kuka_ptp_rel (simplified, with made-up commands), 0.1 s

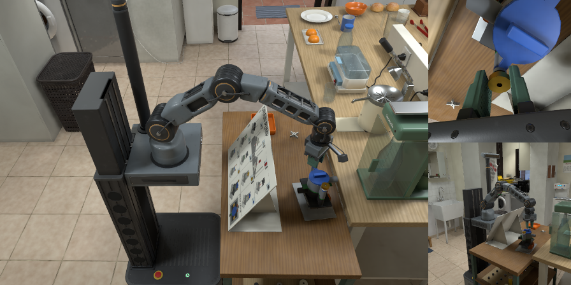R joints 11 44 71 0 64 32, 615 -105 1048, 1 0 -100, -68 -74 -1, 27. Torso joints 585. Base. Camera 301 -969 1964, -4 73 -69, 100 2 -4

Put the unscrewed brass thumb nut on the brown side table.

PTP_REL {A1 0.02, A2 0.01, A3 -0.03, A4 0.03, A5 0.07, A6 -12.98}
GRIP(16.7)
